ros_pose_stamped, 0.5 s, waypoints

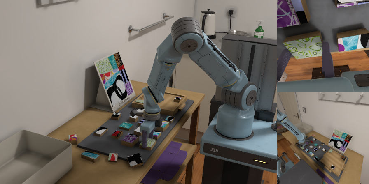R 229 -310 38, 0 0 -100, -100 -4 0, 67. Camera 1424 166 757, -85 -38 -37, -42 91 3
pose: {position: {x: 0.2287, y: -0.3096, z: 0.0380}, orientation: {x: -0.722, y: 0.692, z: -0.002, w: 0.000}}
gripper: {position: 0.0669}

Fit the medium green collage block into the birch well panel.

pose: {position: {x: 0.2286, y: -0.3106, z: 0.0506}, orientation: {x: -0.725, y: 0.688, z: -0.001, w: 0.000}}
gripper: {position: 0.0601}
